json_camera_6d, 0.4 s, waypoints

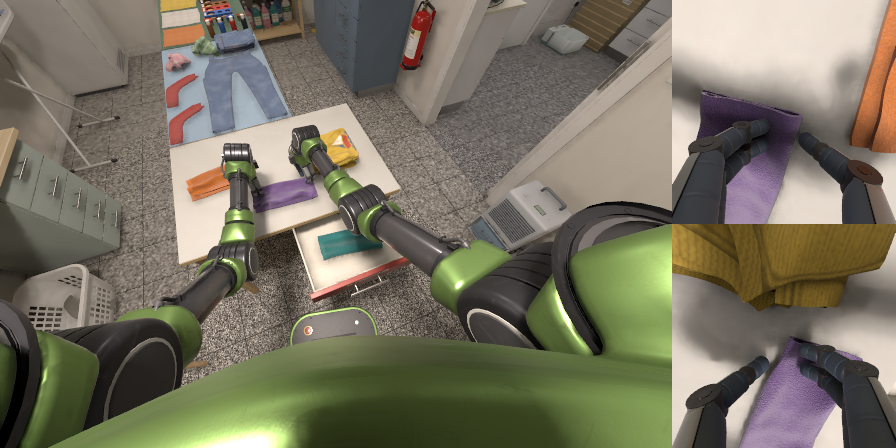R -130 -201 947, 7 54 84, 68 59 -44, 32, tips 0 -25 146, 12 24 147, -12 24 146. L -324 -144 923, 5 55 84, -44 -74 51, 31, tips 0 24 145, 12 -24 147, -12 -24 147. Base. Head -9 63. Camera 1598, 0 -45 -89
{"right": {"position": [-0.130, -0.201, 0.947], "rotation": [0.734, -0.598, 0.323, 0.676, 0.594, -0.436], "gripper": 0.032, "thumb": [0.000, -0.025, 0.146], "index": [0.012, 0.024, 0.147], "middle": [-0.012, 0.024, 0.146]}, "left": {"position": [-0.324, -0.144, 0.923], "rotation": [-0.895, 0.398, -0.202, -0.444, -0.738, 0.509], "gripper": 0.031, "thumb": [0.000, 0.024, 0.145], "index": [0.012, -0.024, 0.147], "middle": [-0.012, -0.024, 0.147]}, "base": [0.000, 0.000, 0.000], "head": [-0.152, 1.100]}

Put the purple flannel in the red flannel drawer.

{"right": {"position": [-0.127, -0.192, 0.946], "rotation": [0.734, -0.597, 0.323, 0.676, 0.594, -0.437], "gripper": 0.033, "thumb": [0.000, -0.025, 0.146], "index": [0.012, 0.024, 0.146], "middle": [-0.012, 0.025, 0.147]}, "left": {"position": [-0.324, -0.143, 0.925], "rotation": [-0.895, 0.398, -0.201, -0.443, -0.737, 0.510], "gripper": 0.034, "thumb": [0.000, 0.026, 0.146], "index": [0.012, -0.024, 0.147], "middle": [-0.012, -0.025, 0.147]}, "base": [0.000, 0.000, 0.000], "head": [-0.152, 1.100]}
